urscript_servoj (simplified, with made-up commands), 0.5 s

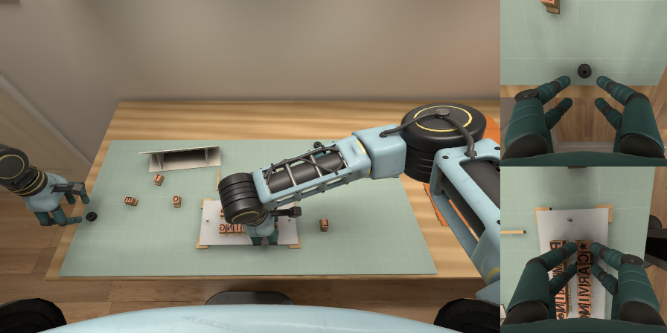R joints 77 13 -109 113 67 -92 -75, 312 -42 860, 11 -27 -96, -99 0 -11, 16, tips 19 -16 131, 19 16 131, -19 17 132, -19 -17 131. L joints 45 92 -73 109 82 -63 19, 353 452 864, 0 0 -100, -100 0 0, 34, tips 19 25 131, 19 -26 131, -19 -25 131, -19 25 131. Torso joints 744. Base. Head 0 57. Camera 123 2 1430, 54 0 -84, 0 -100 0
right: servoj([1.3380, 0.2286, -1.9107, 1.9648, 1.1611, -1.6028, -1.3013])
right: rq_move(219)
right: set_thumb([0.019, -0.016, 0.131])
right: set_index([0.019, 0.016, 0.131])
right: set_middle([-0.019, 0.017, 0.132])
right: set_ring([-0.019, -0.017, 0.131])
left: servoj([0.7779, 1.6140, -1.2655, 1.9057, 1.4255, -1.1009, 0.3356])
left: rq_move(176)
left: set_thumb([0.019, 0.025, 0.131])
left: set_index([0.019, -0.026, 0.131])
left: set_middle([-0.019, -0.025, 0.131])
left: set_ring([-0.019, 0.025, 0.131])
set_torso([0.744])
set_base([0.000, 0.000, 0.0000])
set_head([0.0001, 1.0007])

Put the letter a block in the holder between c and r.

right: servoj([1.3114, 0.1191, -1.9093, 1.7855, 1.2757, -1.6844, -1.3923])
right: rq_move(218)
right: set_middle([-0.019, 0.007, 0.128])
right: set_ring([-0.019, -0.008, 0.128])
left: servoj([0.7778, 1.6141, -1.2656, 1.9047, 1.4262, -1.1004, 0.3345])
left: set_index([0.019, -0.025, 0.131])
set_base([0.000, 0.000, 0.0001])
